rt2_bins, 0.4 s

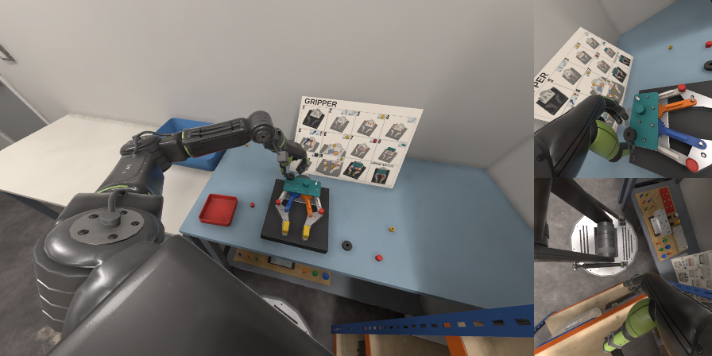R 1 -251 756, -43 -49 -76, 48 59 -65, 96, tips 15 -12 123, 21 106 124, 4 106 125, -13 107 122, -28 104 102. L 491 201 967, 1 -1 -100, -81 58 -1, 37, tips 15 -21 124, 24 -73 125, 6 -73 126, -10 -40 66, -21 -39 59. Base. Head 33 49. Camera 85 44 1425, 55 36 -76, 55 -84 0

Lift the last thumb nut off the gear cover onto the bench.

0 128 128 128 128 128 128 0 128 128 128 128 128 128 128 128 128 128 128 128 128 128 128 130 133 128 128 128 128 157 128 128 128 128 128 128 128 128 128 128 128 128 128 128 128 128 128 128 128 128
